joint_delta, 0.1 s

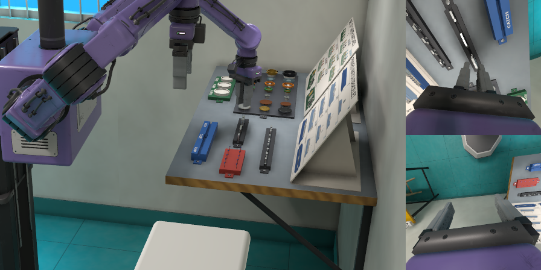R joints 138 46 83 103 76 140 -172, 387 -172 391, 0 0 -100, 0 100 0, 94. L joints 140 24 -14 84 6 -60 47, 520 473 95, 0 0 -100, -78 62 0, 20. Torso joints 715. Base. Camera 530 -1562 868, -6 91 -40, 100 8 3

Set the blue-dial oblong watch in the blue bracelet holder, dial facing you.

L446468460481584537690500 B500500500
